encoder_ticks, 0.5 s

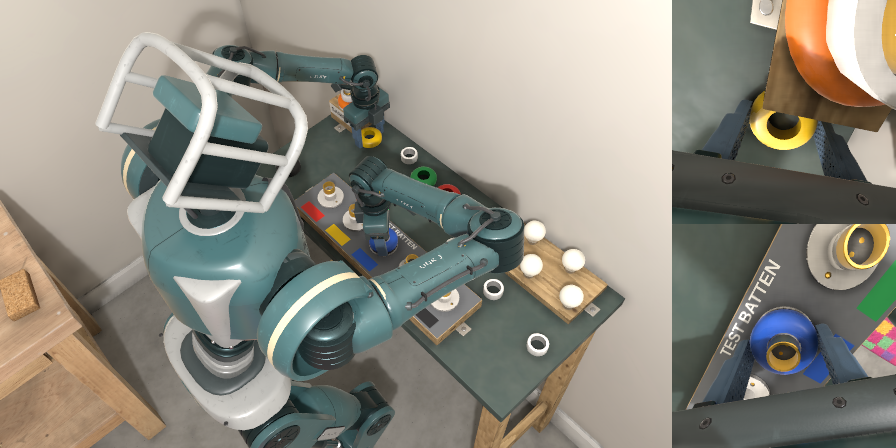R joints 86 13 -105 109 -102 80 -37, 348 0 58, 6 -6 -100, -71 -71 0, 61. L joints 79 39 -100 68 -92 71 -60, 554 283 13, 0 0 -100, 100 0 0, 61. Torso joints 393. Base. Camera -130 -609 1195, 30 50 -81, 76 -64 -11
3023,2194,854,3285,885,2958,1628,61,2948,2494,915,2827,1000,2861,1370,61,393,0,0,2048

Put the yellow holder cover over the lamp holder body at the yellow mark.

3012,2192,844,3280,872,2950,1629,55,2948,2494,915,2827,1000,2861,1370,55,393,0,0,2048
